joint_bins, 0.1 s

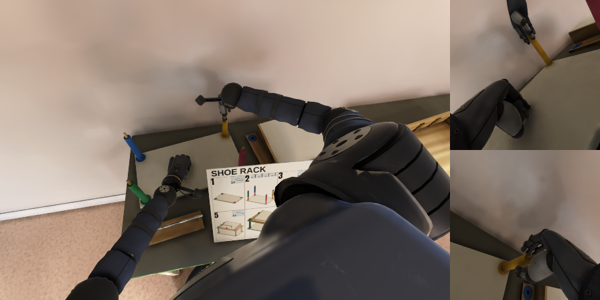R joints 23 53 -35 94 23 -67 64, 548 -415 156, 1 0 -100, 84 -54 1, 33, tips 15 23 125, 21 71 126, 4 71 125, -13 72 122, -27 74 109. L joints 30 -5 -70 47 -61 -6 93, 516 -195 28, 33 -37 -87, -58 65 -49, 0, tips 21 -44 80, 17 -50 125, 6 -43 74, -10 -40 66, -22 -38 60. Torso joints 826. Base. Head -40 56. Camera 99 -45 766, 43 -36 -83, -64 -77 0

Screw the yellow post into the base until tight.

128 128 128 128 128 128 128 89 128 128 128 128 128 128 128 128 128 128 128 128 128 128 128 128 128 127 128 129 127 128 0 128 128 128 128 128 128 128 128 128 128 128 128 128 128 128 128 128 128 128 128 128
